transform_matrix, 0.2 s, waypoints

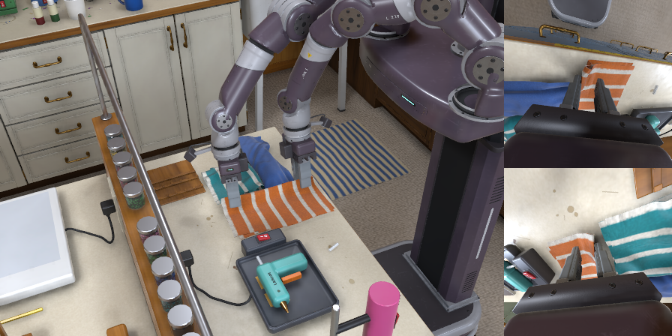R 539 -48 834, 0 21 -98, -21 -96 -21, 28. L 353 -44 834, -1 22 -97, -1 97 22, 28. Base. Camera 823 925 1780, -25 -72 -64, -93 36 -4
right matrix: 0.978 -0.210 -0.001 0.539 -0.205 -0.955 0.213 -0.048 -0.045 -0.208 -0.977 0.834; gripper: 0.028
left matrix: -1.000 -0.015 -0.008 0.353 -0.016 0.974 0.224 -0.044 0.004 0.224 -0.975 0.834; gripper: 0.028
base: 0.000 0.000 0.000

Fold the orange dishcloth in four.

right matrix: 0.978 -0.210 0.000 0.539 -0.205 -0.954 0.219 -0.048 -0.046 -0.215 -0.976 0.844
left matrix: -1.000 -0.016 -0.004 0.353 -0.017 0.973 0.230 -0.044 0.000 0.230 -0.973 0.844
